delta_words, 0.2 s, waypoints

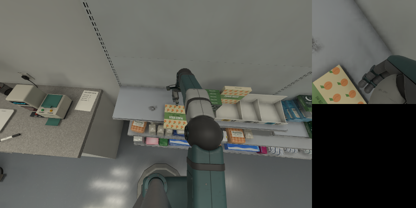R 135 706 390, 7 82 -56, -9 57 82, 39, tips 15 20 124, 21 74 125, 4 74 125. Base. Head 90 62. Camera 890, 0 88 47, 100 0 0

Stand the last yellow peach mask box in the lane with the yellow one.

R left 3 up 7 near 47 tipaway 2 ccw 16 tipright 1 open 1t500500500i500500500m500500499 B500500500 E499500
